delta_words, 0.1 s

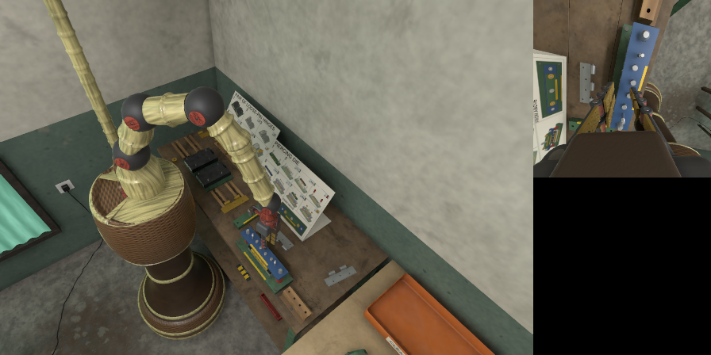R 34 1198 671, 0 100 -1, -61 0 -79, 32. Base. Camera 2173, 2 76 65, 100 -3 0

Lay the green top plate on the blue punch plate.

R left 22 down 6 away 62 ccw 20 open 31 B500500500
